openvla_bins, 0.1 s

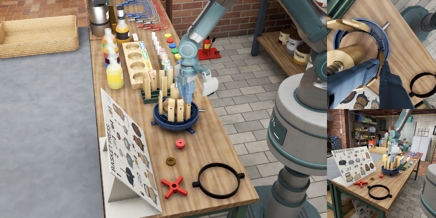R 101 -39 1390, 3 78 62, 67 45 -59, 6. Camera 1034, -1 -76 -65

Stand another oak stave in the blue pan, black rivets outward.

128 130 128 128 128 128 0
